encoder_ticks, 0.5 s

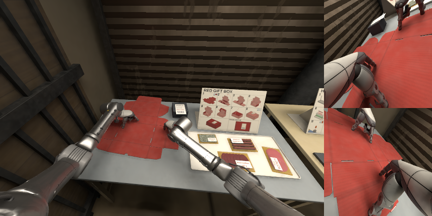R joints 34 13 -46 82 21 -59 20, 671 4 15, 1 1 -100, 82 57 1, 71, tips 9 -10 132, 16 108 135, 7 47 80, -11 43 71. L joints 36 25 -14 63 55 -64 -41, 746 294 13, 1 0 -100, -69 72 0, 75, tips 9 10 133, 15 -114 133, 7 -47 80, -11 -43 71. Torso joints 822. Base. Head 5 41. Camera 146 6 728, 74 6 -67, 8 -100 0
2432,2196,1524,2979,2285,1382,2275,71,9,-10,132,16,108,135,7,47,80,-11,43,71,2460,2337,1883,2763,2673,1324,1585,75,9,10,133,15,-114,133,7,-47,80,-11,-43,71,822,0,0,2048,2101,2518

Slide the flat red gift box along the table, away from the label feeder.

2426,2192,1521,2962,2282,1399,2275,53,10,-6,133,17,100,137,6,47,80,-11,43,72,2459,2332,1885,2742,2684,1335,1570,56,10,5,135,18,-106,136,6,-47,80,-11,-43,72,821,-124,4,2046,2102,2518
